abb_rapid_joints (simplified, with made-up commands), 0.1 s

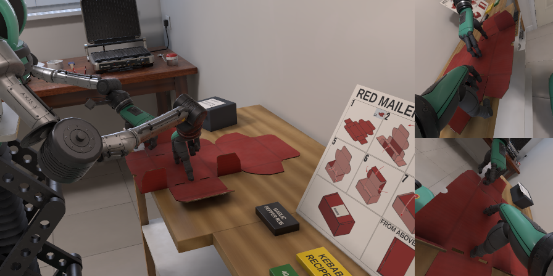R joints 34 30 -46 88 72 -65 -61, 450 -60 15, 7 2 -100, 1 100 3, 96, tips 15 -11 123, 24 103 125, 6 106 125, -10 40 66, -22 39 59. L joints 4 52 -34 115 55 -40 -20, 374 134 6, 8 -9 -99, -59 80 -12, 29, tips 16 -16 107, 16 -78 108, 6 -44 74, -10 -40 66, -22 -39 60. Torso joints 304. Base. Camera 199 -1184 543, 25 90 -36, 95 -30 -8
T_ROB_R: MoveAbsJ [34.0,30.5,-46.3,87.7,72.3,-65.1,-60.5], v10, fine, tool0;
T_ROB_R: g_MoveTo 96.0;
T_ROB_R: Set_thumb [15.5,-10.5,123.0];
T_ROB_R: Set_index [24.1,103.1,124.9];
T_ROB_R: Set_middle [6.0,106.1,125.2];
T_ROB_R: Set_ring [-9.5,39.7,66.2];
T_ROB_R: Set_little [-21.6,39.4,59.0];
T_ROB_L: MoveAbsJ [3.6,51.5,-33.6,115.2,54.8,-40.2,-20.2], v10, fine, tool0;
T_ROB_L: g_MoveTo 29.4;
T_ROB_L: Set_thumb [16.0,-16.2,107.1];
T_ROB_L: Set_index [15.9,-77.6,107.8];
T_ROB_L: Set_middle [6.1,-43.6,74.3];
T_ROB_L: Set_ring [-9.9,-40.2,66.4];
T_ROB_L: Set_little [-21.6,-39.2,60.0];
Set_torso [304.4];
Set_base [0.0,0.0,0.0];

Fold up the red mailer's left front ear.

T_ROB_R: MoveAbsJ [34.0,29.9,-47.0,86.3,71.3,-65.0,-60.7], v60, fine, tool0;
T_ROB_R: g_MoveTo 85.3;
T_ROB_R: Set_thumb [15.2,-5.2,124.0];
T_ROB_R: Set_index [24.2,103.2,124.9];
T_ROB_R: Set_middle [6.0,99.8,126.6];
T_ROB_R: Set_ring [-9.5,39.7,66.3];
T_ROB_R: Set_little [-21.3,39.5,58.2];
T_ROB_L: MoveAbsJ [4.2,50.3,-34.5,113.4,54.5,-39.9,-21.2], v100, fine, tool0;
T_ROB_L: Set_thumb [16.3,-15.6,107.0];
T_ROB_L: Set_index [15.9,-77.6,108.5];
T_ROB_L: Set_middle [6.1,-43.6,74.6];
T_ROB_L: Set_ring [-9.8,-40.2,66.8];
T_ROB_L: Set_little [-21.4,-39.2,60.0];
